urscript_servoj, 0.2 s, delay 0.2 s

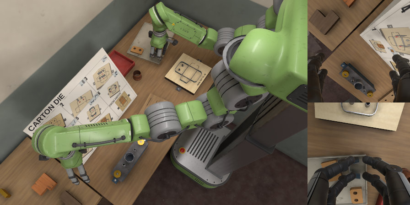R joints -22 -2 44 72 116 153 37, 477 -37 64, -1 0 -100, -17 99 0, 13, tips 18 -15 146, 18 15 147, -18 15 146, -18 -14 147. L joints 50 10 77 23 125 141 -150, 402 581 164, 0 0 -100, 71 -71 0, 126, tips 18 74 147, 18 -74 147, -18 -74 147, -18 74 147. Torso joints 803. Base. Camera 95 561 979, 25 -35 -90, -82 -57 0
servoj([-0.3803, -0.0303, 0.7765, 1.2532, 2.0163, 2.6779, 0.6506]) # right
rq_move(228) # right
set_thumb([0.018, -0.015, 0.146]) # right
set_index([0.018, 0.015, 0.147]) # right
set_middle([-0.018, 0.015, 0.146]) # right
set_ring([-0.018, -0.014, 0.147]) # right
servoj([0.8730, 0.1675, 1.3427, 0.4027, 2.1827, 2.4648, -2.6161]) # left
rq_move(0) # left
set_thumb([0.018, 0.074, 0.147]) # left
set_index([0.018, -0.074, 0.147]) # left
set_middle([-0.018, -0.074, 0.147]) # left
set_ring([-0.018, 0.074, 0.147]) # left
set_torso([0.803])
set_base([0.000, 0.000, 0.0000])

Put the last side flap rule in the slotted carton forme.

servoj([-0.3162, 0.1512, 0.6193, 1.1738, 2.1369, 2.5234, 0.6667]) # right
set_thumb([0.019, -0.014, 0.147]) # right
set_middle([-0.018, 0.014, 0.146]) # right
servoj([0.8745, 0.1656, 1.3452, 0.4020, 2.1821, 2.4662, -2.6184]) # left
set_base([0.000, 0.000, -0.0001])
